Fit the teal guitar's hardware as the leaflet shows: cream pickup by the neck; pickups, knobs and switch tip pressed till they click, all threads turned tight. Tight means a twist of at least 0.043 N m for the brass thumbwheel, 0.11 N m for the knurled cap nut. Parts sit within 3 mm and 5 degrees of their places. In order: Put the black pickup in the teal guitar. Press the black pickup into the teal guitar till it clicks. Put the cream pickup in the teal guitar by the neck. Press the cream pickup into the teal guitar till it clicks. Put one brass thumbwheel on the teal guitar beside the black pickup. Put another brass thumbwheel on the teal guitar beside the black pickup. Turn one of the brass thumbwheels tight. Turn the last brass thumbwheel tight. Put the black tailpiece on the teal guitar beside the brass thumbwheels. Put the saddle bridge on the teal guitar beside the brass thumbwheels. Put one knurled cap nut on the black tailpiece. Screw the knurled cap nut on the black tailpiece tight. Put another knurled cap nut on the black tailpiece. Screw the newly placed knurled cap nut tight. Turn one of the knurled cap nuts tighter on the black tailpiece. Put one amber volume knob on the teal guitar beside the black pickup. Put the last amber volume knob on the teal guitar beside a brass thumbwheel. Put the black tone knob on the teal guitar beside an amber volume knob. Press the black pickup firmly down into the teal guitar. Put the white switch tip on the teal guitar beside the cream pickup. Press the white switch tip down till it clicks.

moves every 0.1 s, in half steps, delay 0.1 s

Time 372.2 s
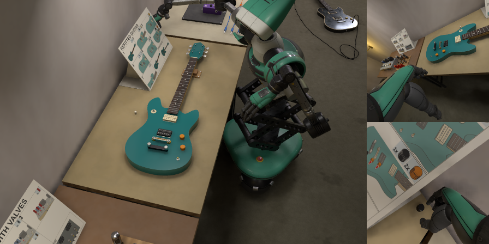C547 R443838752500600500401500485024t515520624i515574625m506543574r490540566l479539559e550788761 L570786524500600500595500531096t515512623i521394624m504394625r487393622l472396602e640806523

R485536491
R491534491
R497526494
R498518498
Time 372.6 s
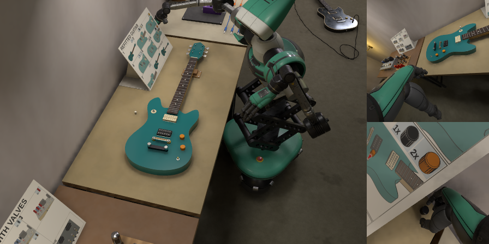C547 R440845750500600500401500485024t515520624i515574625m506543574r490540566l479539559e547789759 L570786524500600501595499531096t515512623i521394624m504394625r487393622l472396602e640806523

R500510500
hold
hold
R502502500i500502500
R504494500t501503500i500499500
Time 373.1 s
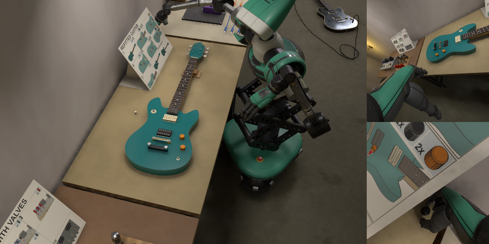C547 R440845750499600500401499485024t515519624i515573625m506543574r490540566l479539559e547789759 L570786524500600501595500531096t515512623i521394624m504394625r487393622l472396602e640806523

R502492500t500505500i500496500
hold
Rt500504500i500496500
Rt500503500i500496500
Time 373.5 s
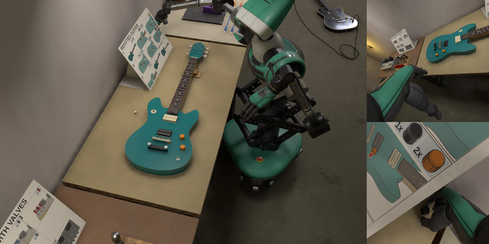C547 R440844750500600500401500485018t515524624i515570625m506543574r490540566l479539559e547789759 L570786524500600501595499531096t515512623i521394624m504394625r487393622l472396602e640806523

Rt500503500i500496500
Rt500503500i500496500
Rt500503500i500496500
Rt500503500i500496500
